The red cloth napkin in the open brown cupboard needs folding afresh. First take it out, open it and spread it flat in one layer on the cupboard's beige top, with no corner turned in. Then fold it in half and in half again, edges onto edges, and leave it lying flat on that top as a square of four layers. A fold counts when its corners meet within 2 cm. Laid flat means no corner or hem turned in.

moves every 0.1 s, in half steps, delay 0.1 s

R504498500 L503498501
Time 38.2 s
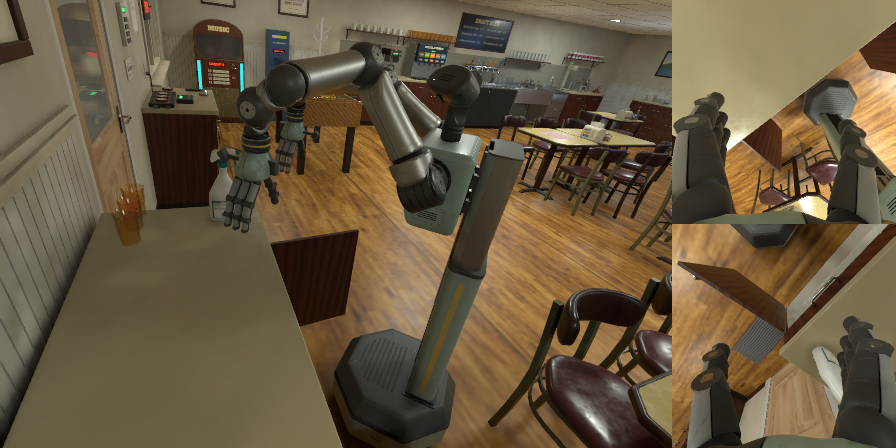C529 R470603543500600501459501409126t500425645i523574647m500574647r477574647e543531567 L460592429500600500542500591126t500576645i523426647m500426647r477426647e517513482

Li500498499r500498499
Li500490495r500490495
Li500486493r500486493
Li500480489r500480489
Li500484491r500484491
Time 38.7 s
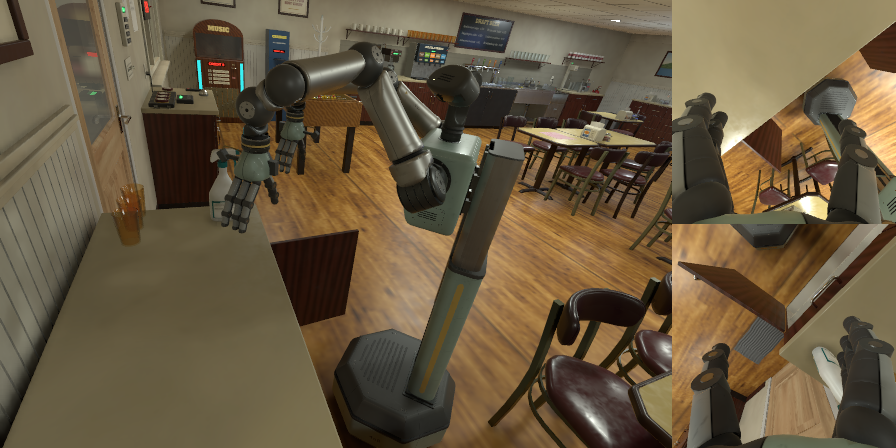C529 R470603543501600501459501409126t500425645i523574647m500574647r477574647e543531567 L460592429500600500542500591126t500576645i523416642m500426647r477416642e516513482

Li500487491r500487491
Li500491492r500491492
hold
hold
R511498510 L499498498500498504500t500496500m500504500
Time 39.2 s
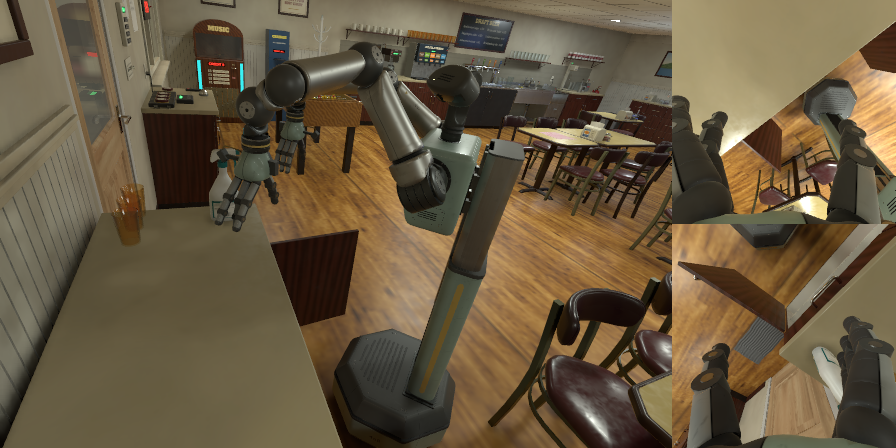C529 R470603543501600501459501409126t500425645i523574647m500574647r477574647e543531567 L460592429500600500542500591126t500576645i523399630m500426647r477399630e516513482

R522498521e514482531 L492500493499492512500t500493500m500507500
R535496535e527468551 L484502488497486519500t500490500i500499500m500510500r500499500
R549494546e535464563 L475504483496482526500t500489500m500511500
R558494555e538470575 L469504479494480531500t500490500m500511500
R560494556 L468504477494480531500t500492500m500511500
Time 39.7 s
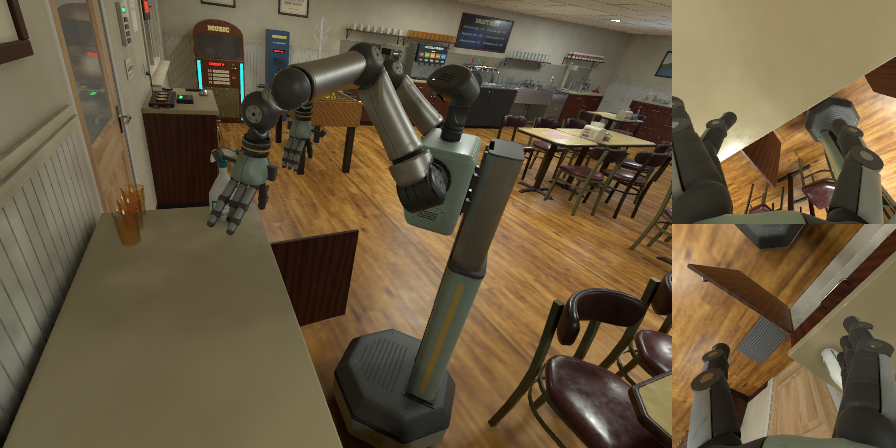C529 R478602551500600501459501409126t500425645i523574647m500574647r477574647e548525578 L454594426484599498531507595109t500565645i523396628m500438647r477396628e517513484

R562494560 L465506476495480533500t500494500m500511500
R562494560 L465508476495480533500t500495500m500511500
R562494560e549482561 L468508477495478533500t500494499m500511500
R561494558e557476549 L469506479495478533500t500493499m500511500
R564494559e559480548 L466506478497480532500t500492499m500511500
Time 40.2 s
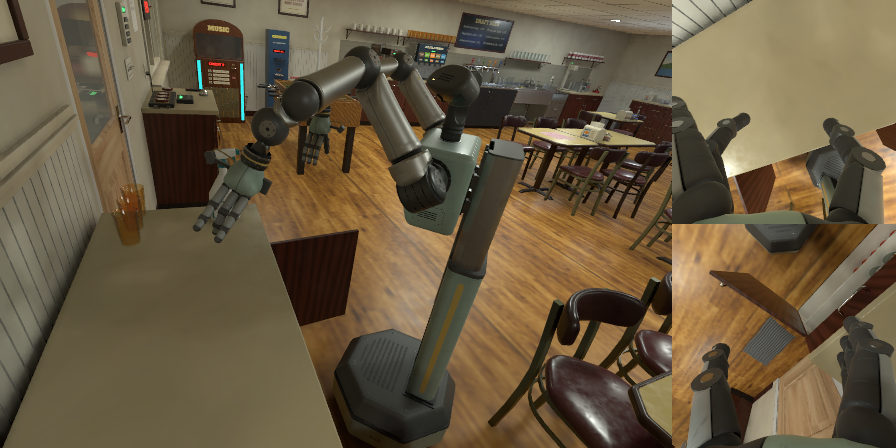C529 R493601567500600501459501409126t500425645i523574647m500574647r477574647e561519599 L444596419458590488508517598084t500556645i523397629m500454647r477397629e516515488

R562494560 L466506478496480530500t500491500m500512500
R560494561 L466508478494478531500t500491500m500512500
R560494561 L464508479494478531500t500491500m500506500
R562494560 L464508479495480533500t500491500m500505500e482524519
R564494559 L466508478495480533500t500491500m500504500e481526517
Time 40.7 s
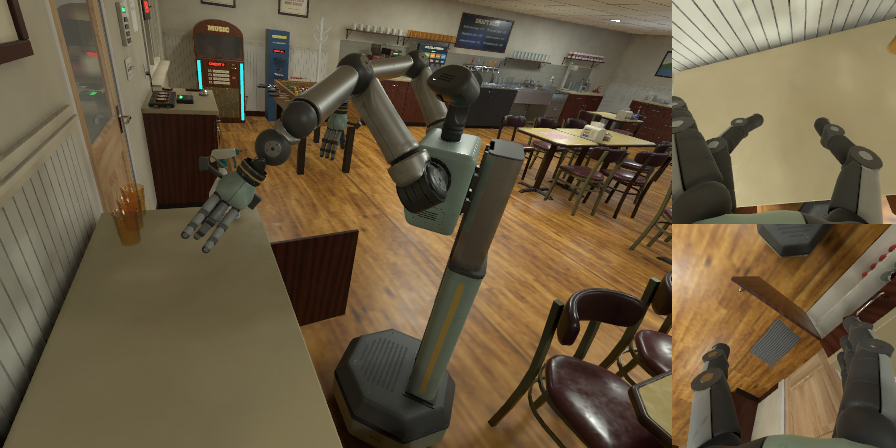C529 R509600583500600501459501409126t500425645i523574647m500574647r477574647e577517613 L433598412438574474483520597059t500545645i523397629m500468647r477397629e512520493

R563492557 L465506476495478533500t500490500e479532521
R561492558 L465506476495478533500t500489500
R559494559e560504532 L464508479494478531500t500496499i500501501m500508498r500501501
R560496561e561506528 L463508477494478531500t500488497i500503503m500521493r500503503
R558496555e558510527 L463508477494478531500t500498500i500501500m500499500r500501500
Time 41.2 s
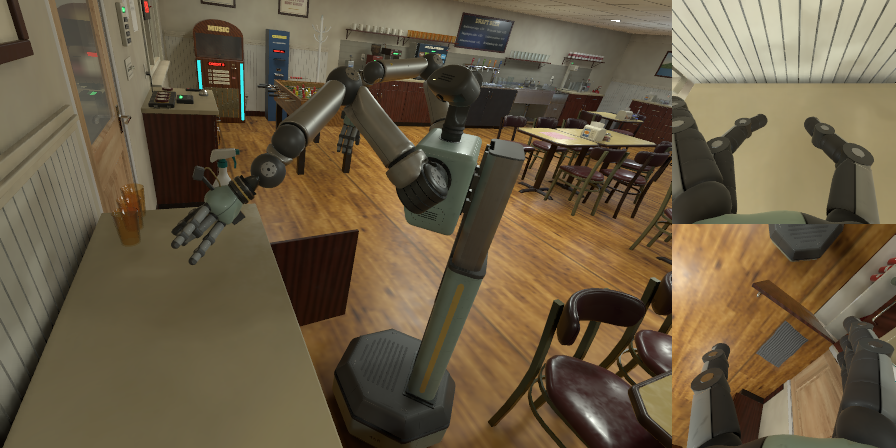C529 R525598600500600501459500409126t500425645i523574647m500574647r477574647e595518625 L422600406426552458459515590041t500533645i523397629m500475646r477397629e506529498

R553494549e549512522 L466508478496480530500t500498500i500500499m500498501r500500499
R542494540e540510517 L469506481496484526500t500500501i500498498m500488503r500498498
R531496530 L480504485496486521500
R520498515 L490502492
L497500497498496505500
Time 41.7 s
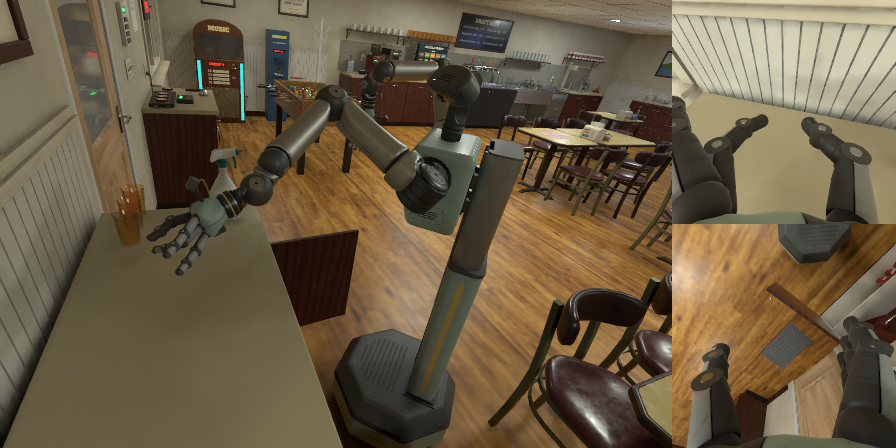C529 R536597611500600501459501409126t500425645i523574647m500574647r477574647e608521631 L414602401423533445444506582039t500530645i523397629m500473646r477397629e499542503

R504498498 L501498497
R502498499
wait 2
L504498498
R504498498 L505498498
hold
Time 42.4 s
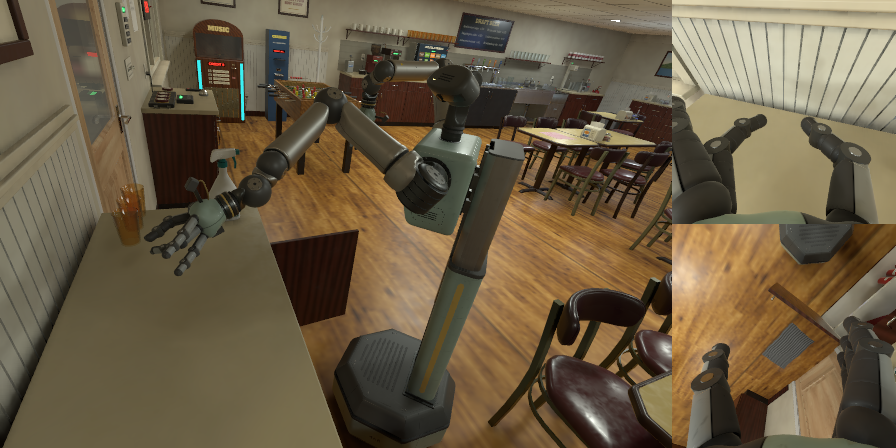C529 R537597611500600501459501409126t500425645i523574647m500574647r477574647e609521631 L414601401424532444443506582040t500529645i523397629m500472646r477397629e499543503

hold
hold
L501498497e495520509
Le488554527
L502498499e487580539
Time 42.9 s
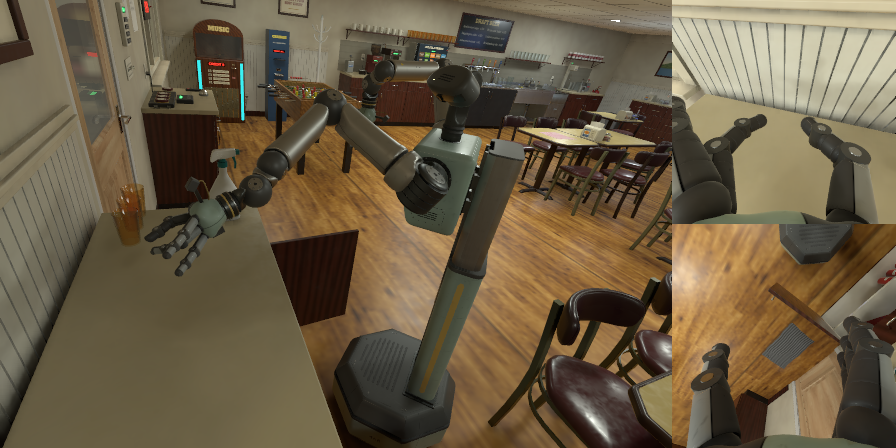C529 R537597611500600501459501409126t500425645i523574647m500574647r477574647e609521631 L414601400424532444443506582040t500529645i523397629m500472646r477397629e499545504

Le486592537
Le486596528
L502496499e489592520
Le494594516
Le490596507
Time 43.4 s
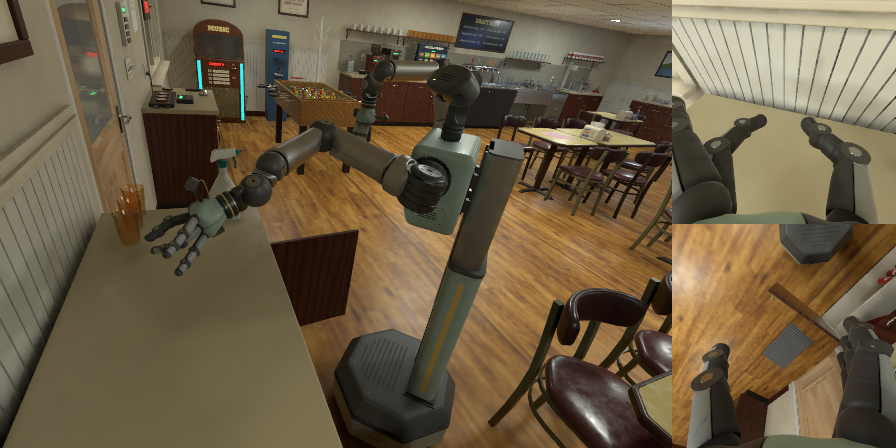C529 R537597611500600501459501409126t500425645i523574647m500574647r477574647e609521631 L414601401424533444443506582040t500529645i523397629m500472646r477397629e495568512

L503498497e493596499
Le495594489
L501498497e497596488
Le499596478
L502498499501502502500e500590471
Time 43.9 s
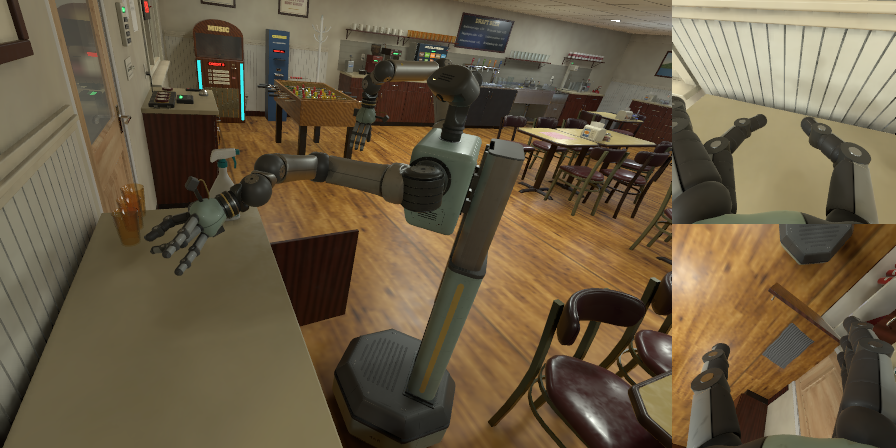C529 R537597611500600501459501409126t500425645i523574647m500574647r477574647e609521631 L414601400424533444443506582040t500529645i523397629m500472646r477397629e494593511

L502496499e502590466
Le505590456
Le506586449
Le510582443
L502498499498500501500e510578434
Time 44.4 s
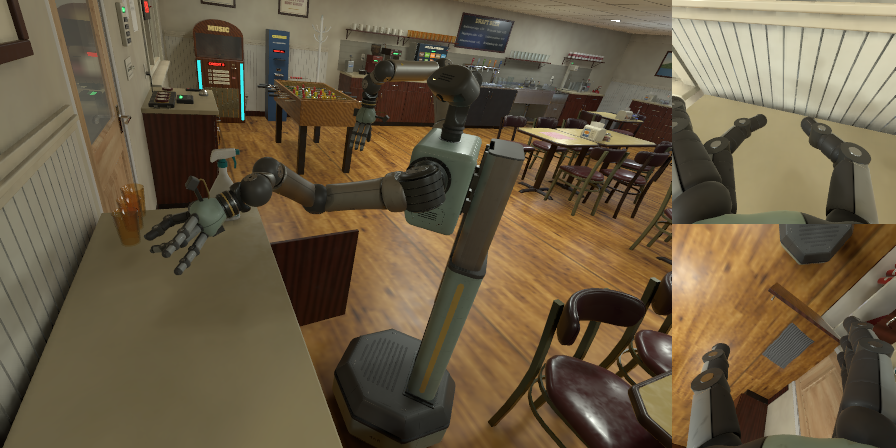C529 R537597611500600501459501409126t500425645i523574647m500574647r477574647e609521631 L414601400424533444443506582040t500529645i523397629m500472646r477397629e494616501

Le514594410
Le516578409
Le514556415
L502498499e514550410
Le517542405
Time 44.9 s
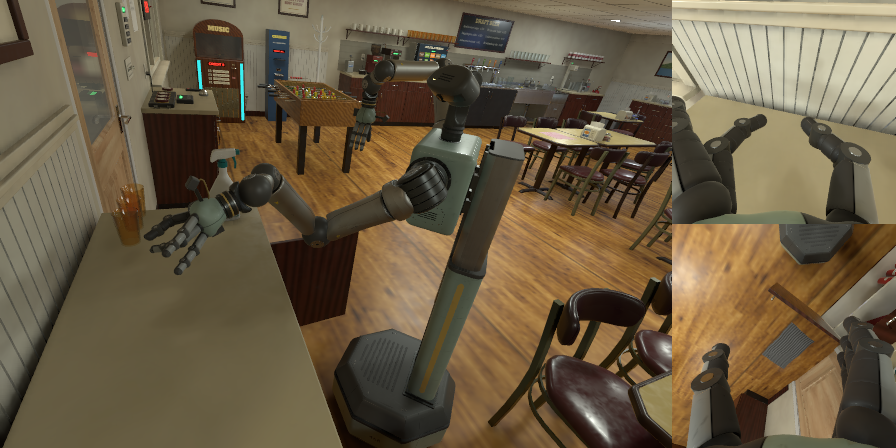C529 R537597611500600501459501409126t500425645i523574647m500574647r477574647e609521631 L414601400424532444443506582040t500529645i523397629m500472646r477397629e498635481

Le518532402
L502498499e513520431
Le505508472
hold
hold
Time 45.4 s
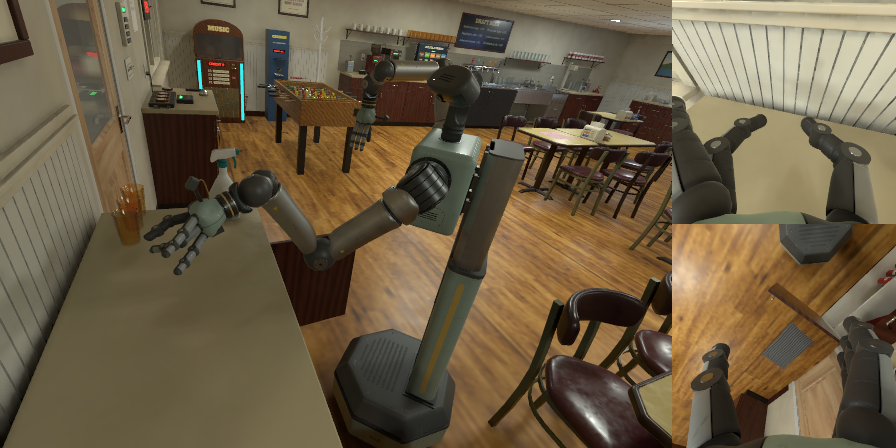C529 R537597611500600501459501409126t500425645i523574647m500574647r477574647e609521631 L414602400424532444443506582040t500529645i523397629m500472646r477397629e501642461

hold
L512502521501506502500
L521506547501514502500
L530510572501520502500e524518564
L536512589502522504500e529514603
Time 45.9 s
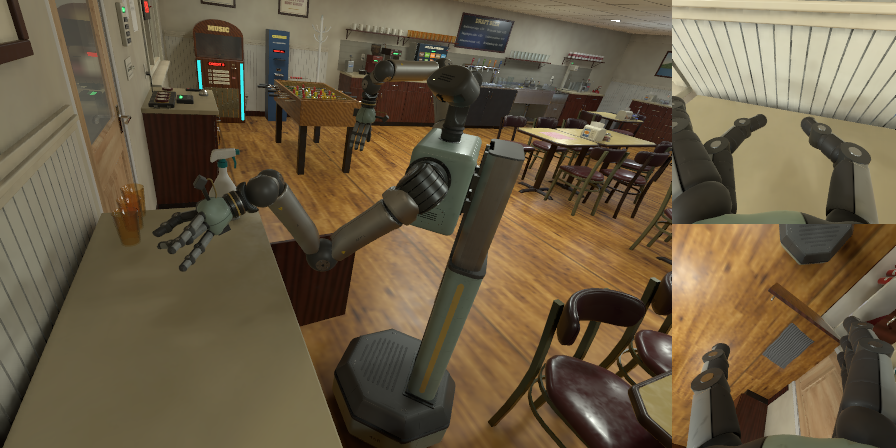C529 R537597611501600501459501409126t500425645i523574647m500574647r477574647e609521631 L417603407420532449448506585040t500529645i523397629m500472646r477397629e503644463

L540514598502524505500e539516601
L541516600502524504500e545512596
L540516598502526504500e552512582
R503498497 L538514599502526504500
L540516598502526504500e566532530
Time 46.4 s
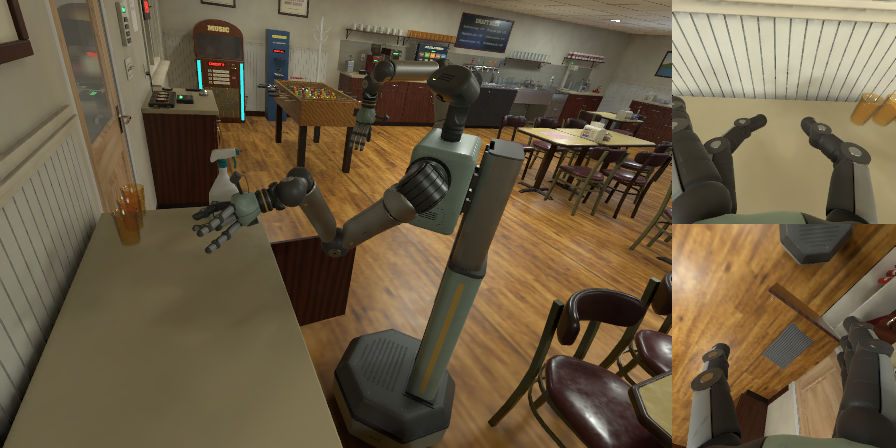C529 R537597611501600501459501409126t500425645i523574647m500574647r477574647e609521631 L426607435409529470469502595040t500529645i523397629m500472646r477397629e514648488

L539516601502526504500e574538517
L538516599502528504500e578544498
L537514597502528505500e580554458
L538516599502528505500e590556438
L535516594502526504500e592544452
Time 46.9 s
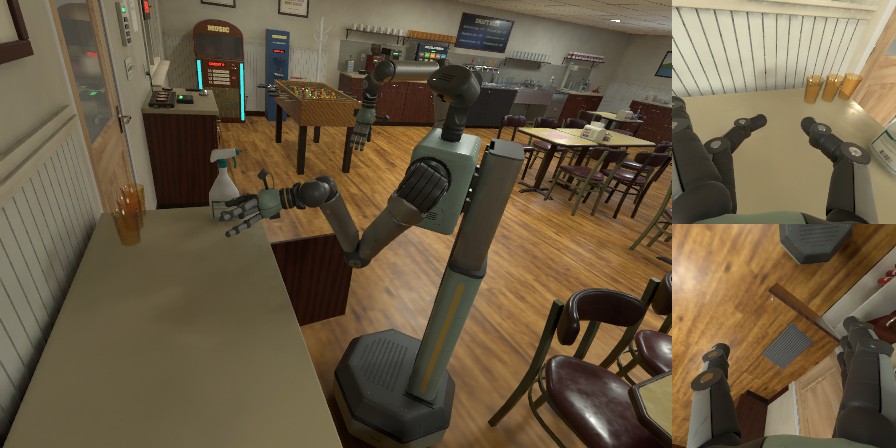C529 R537597611501600501459501409126t500425645i523574647m500574647r477574647e609521631 L436611462403525493493501600040t500529645i523397629m500472646r477397629e534659490

L525508565502518504500
L515500533501510502500
L507498516
L506500513501504502500
L505500511501504502500
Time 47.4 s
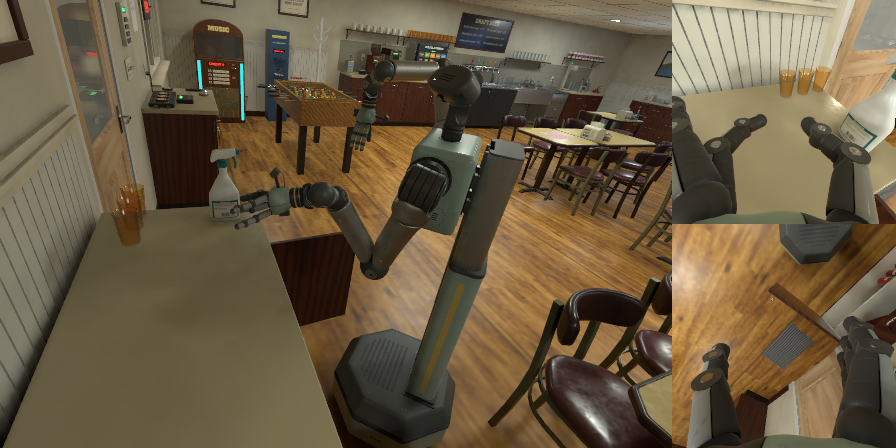C529 R537597611500600501459501409126t500425645i523574647m500574647r477574647e609521631 L441614476403524504504500600040t500529645i523397629m500472646r477397629e548665484

L507500510500504500500
L508498512501504502500
L504490514502504504500e492510442
L502486514502504504500e456510373
L504494514501504502500e438496322
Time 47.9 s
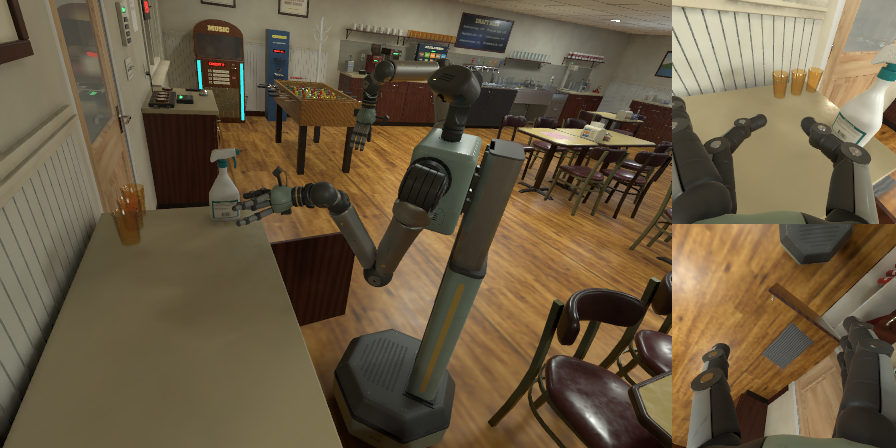C529 R537597612500600501459501409126t500425645i523574647m500574647r477574647e609521631 L442613479403522508508499600040t500529645i523397629m500472646r477397629e551667478

L508510512499504498500e435476310
L510506517502506499500e429454337
L511498524500508500500e421436367
L508500518e419422383
L508506512499504498500e419406392
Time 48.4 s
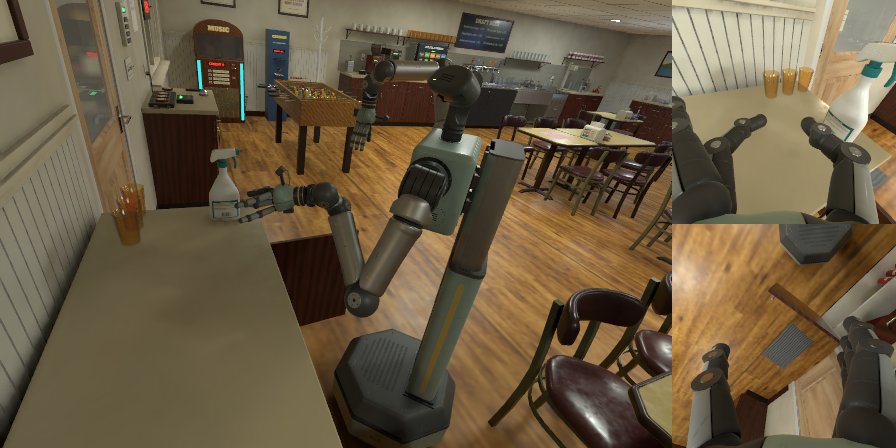C529 R537597611500600501459501409126t500425645i523574647m500574647r477574647e609521631 L443614484403521512512499599040t500529645i523397629m500472646r477397629e533659434

L513510525500508500500e418394410
L518510540500512500500e433414444
L521510552500514500500e455446478
L526510567501518502500e465464500
L537512587502522504500e463474510
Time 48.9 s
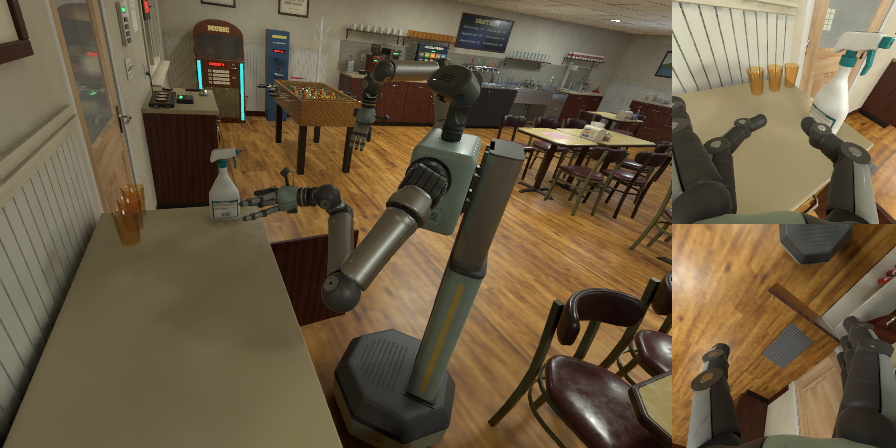C529 R537597611500600501459501409126t500425645i523574647m500574647r477574647e609521631 L447617494404521521521499598040t500529645i523397629m500472646r477397629e516638415

L543514597502526504500e484504523
L543512601500528504500e516538530
L541514602500528504500e524544529
L542516604502528504500e511524524
L544524599502530504500e496500506
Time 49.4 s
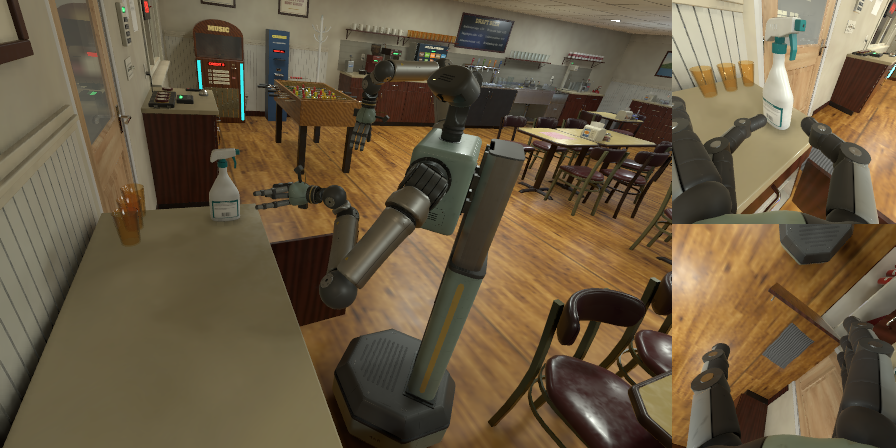C529 R537597611500600501459501409126t500425645i523574647m500574647r477574647e609521631 L456621521411517542543499590040t500529645i523397629m500472646r477397629e515642422

L544536592502532505500e492484486
L545558570502526505500e505496487
L546582543503514503500e529524500
L542598516e544534500
L535602495502500504500e544524487
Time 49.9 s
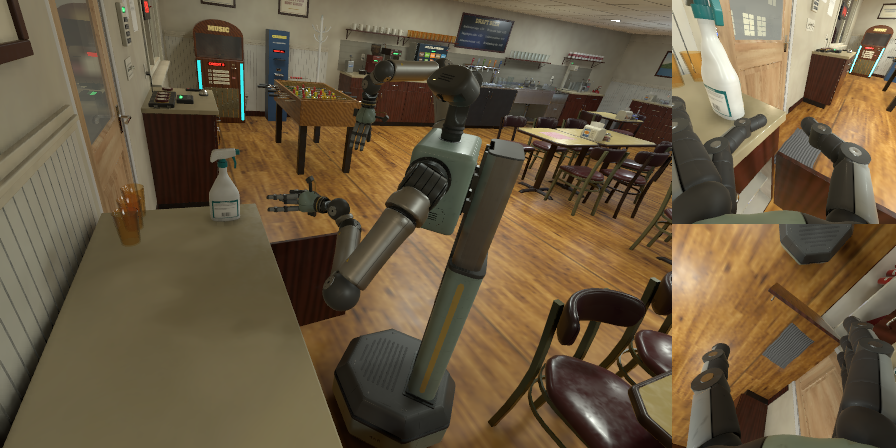C529 R537597611501600501459501409126t500425645i523574647m500574647r477574647e609521631 L468637540420513559559499581040t500529645i523397629m500472646r477397629e517645424

L529602482
L528600479
L524588480501500502500
L520566487
L512538492
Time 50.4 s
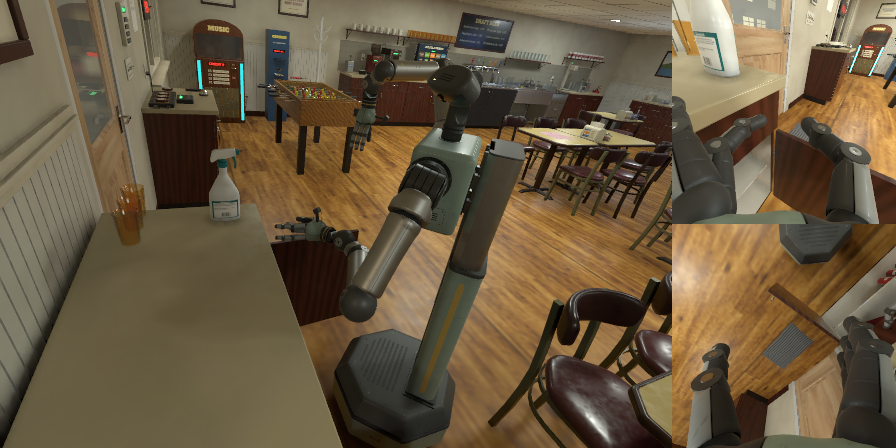C529 R537597611500600501459501409126t500425645i523574647m500574647r477574647e609521631 L475662536420511558559500581040t500529645i523397629m500472646r477397629e528650420

L505516496500498500500
L502502499
hold
hold
hold
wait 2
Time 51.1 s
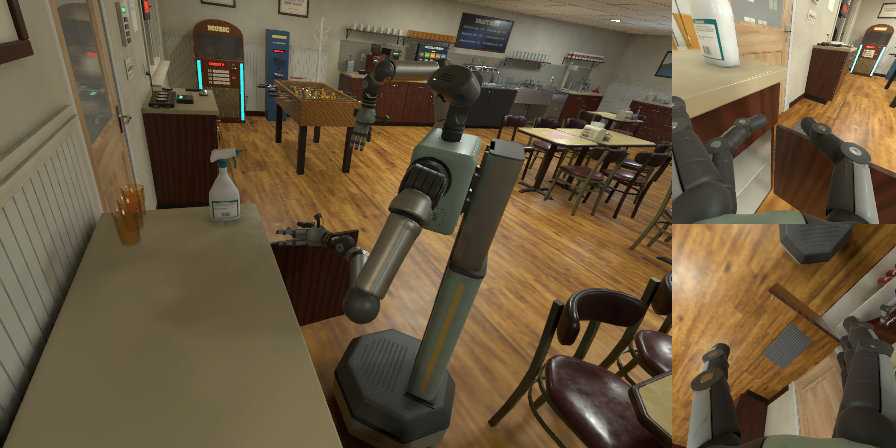C529 R537597611500600501459501409126t500425645i523574647m500574647r477574647e609521631 L476666535419511558558500581040t500529645i523397629m500472646r477397629e531651420

L500498500
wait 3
R502500499 L501500497
R502506499e499506498 L501504497e493504499
R502514499e499514498 L502514499e492512501
R501520497e499524498 L502522499e496522500
R501528497e498530501 L502528499e500530500
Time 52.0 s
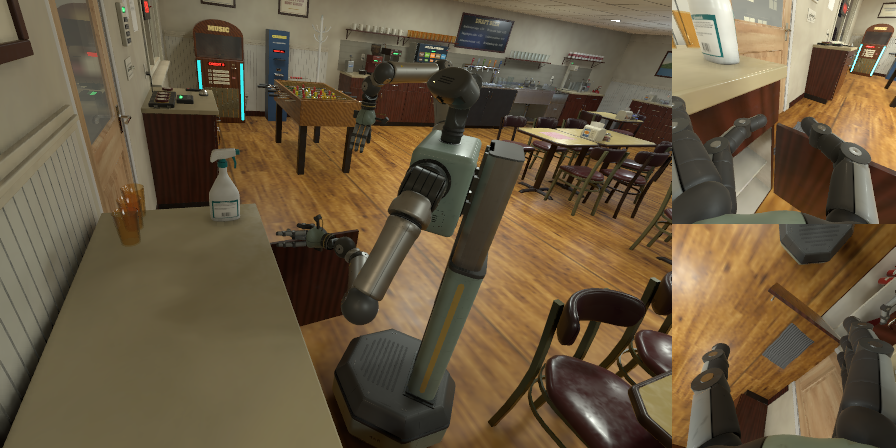C529 R537600611500600501459501409126t500425645i523574647m500574647r477574647e609523631 L476668535419511558558500581040t500529645i523397629m500472646r477397629e530652420

R504534498e498536501 L502534499e500536500
R504540498e499542503 L502540499e500540500
R502548499e497546503 L502548499e500544500
R502550499e497546503 L500548500e500544500
R502546499e498544501 L502546499e500542500
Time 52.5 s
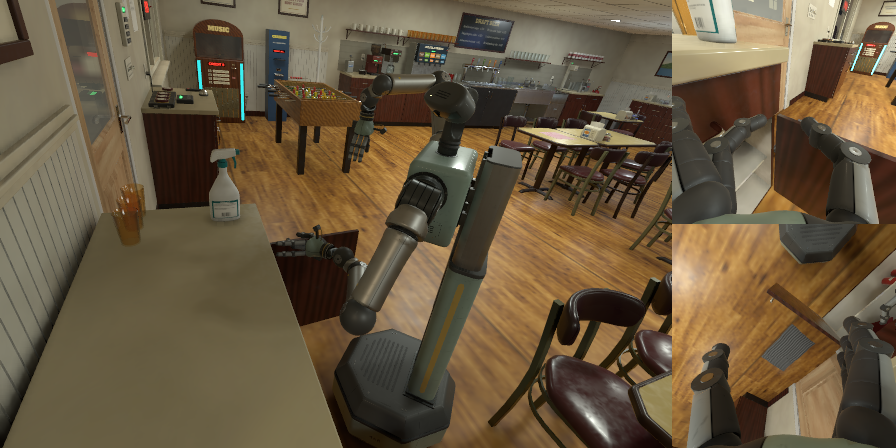C529 R537611611500600501459501409126t500425645i523574647m500574647r477574647e609533631 L476680535419511558558500581040t500529645i523397629m500472646r477397629e530662420

R502540499e498540501 L502540499e500540500
R502538499e498540501 L502538499e500540500
R501536497e499540498 L502536499e499540498
R501536497e499540498 L502538499e497540499
R502540499e498542501 L501540497e500540500
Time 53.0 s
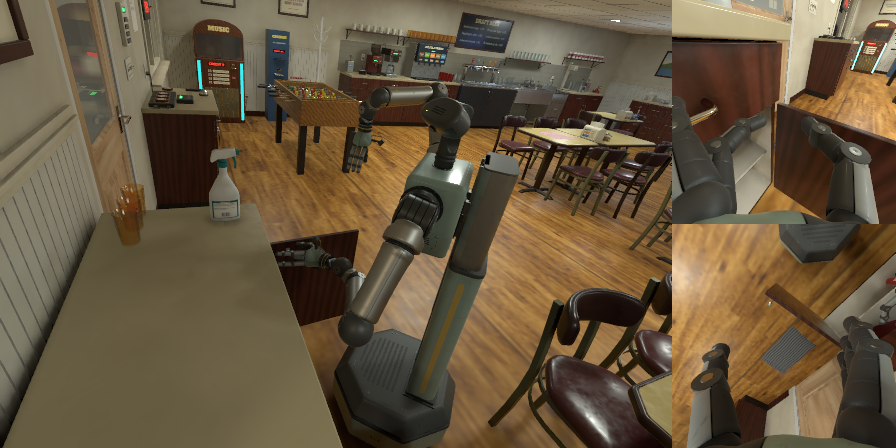C529 R537622611500600501459501409126t500425645i523574647m500574647r477574647e609544632 L476691535419511558558500581040t500529645i523397629m500472646r477397629e530673420

R502540499e498540501 L501538497e500540500
R502538499e499540498 L502538499e500540500
R502538499e500540500 L502540499e498542501
R502538499e498542501 L500540500e498542501
R502538499e500542500 L500538500e498540501
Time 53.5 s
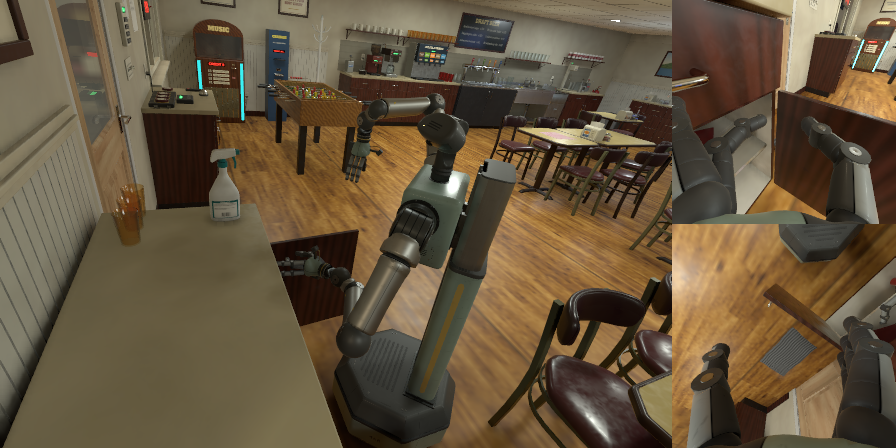C529 R537634611500600501459501409126t500425645i523574647m500574647r477574647e609555631 L476702535419511558558500581040t500529645i523397629m500472646r477397629e530684420

R502542499e498542501 L502540499e500542500
R501540497e498540501 L502540499e500540500
R501538497e497540499 L502538499e500540500
R502538499e499540498 L502536499e498540501
R502540499e500542500 L502540499e500542500
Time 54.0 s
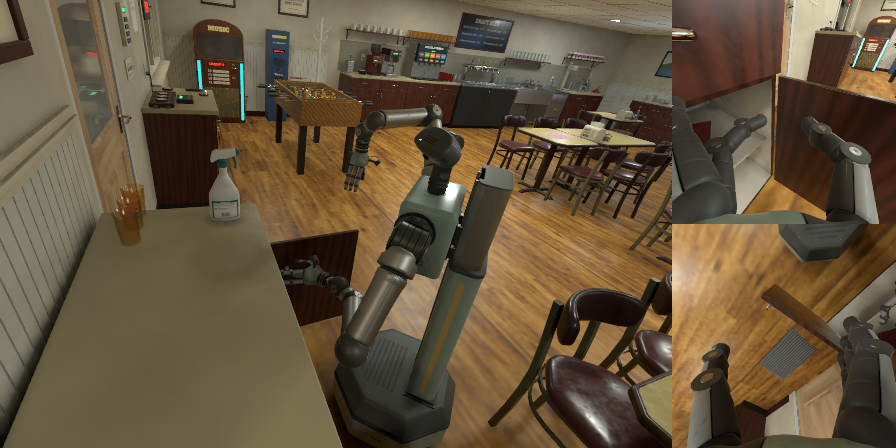C529 R537645611500600501459501409126t500425645i523574647m500574647r477574647e609566632 L476713535419511558558500581040t500529645i523397629m500472646r477397629e530695420

R502538499e500542500 L500540500e500540500
R502536499e499540498 L500538500e499540498
R502538499e499540498 L502538499e497540499
R502542499e498542501 L502540499e500540500
R502542499e498542501 L502540499e500540500
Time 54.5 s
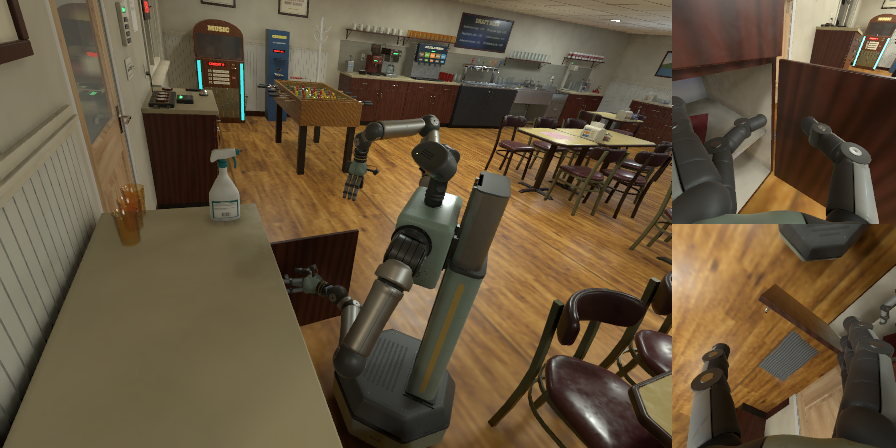C529 R537656611500600501459501409126t500425645i523574647m500574647r477574647e609577631 L476724535419511558558500581040t500529645i523397629m500472646r477397629e530706420

R501540497e500542500 L502540499e500540500
R501536497e499540498 L502536499e499540498
R502536499e499540498 L500536500e499540498
R502540499e500542500 L500542500e500542500
R502542499e498542501 L502542499e500540500
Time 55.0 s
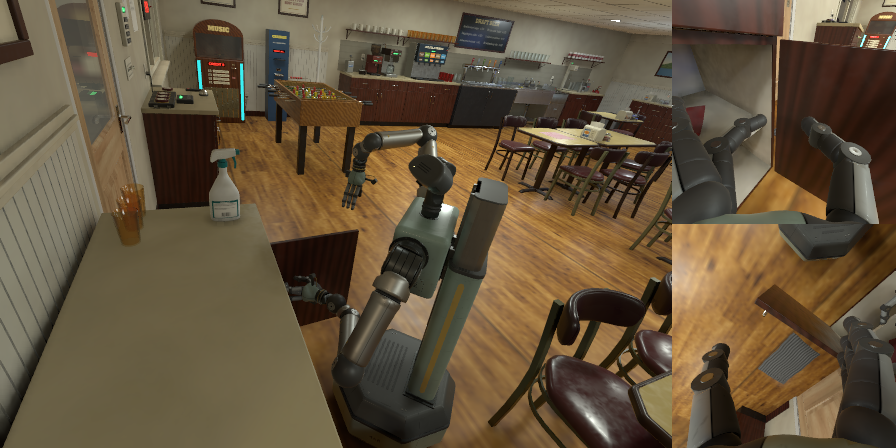C529 R537667611500600501459501409126t500425645i523574647m500574647r477574647e609588631 L475735535419511558558500581040t500529645i523397629m500472646r477397629e530717420

R502540499e498540501 L502538499e499540498
R502538499e500540500 L502536499e499540498
R502534499e499540498 L502534499e497540499
R502528499e500536496 L502530499e497538499
R501520497e500528496 L499522498e497530499
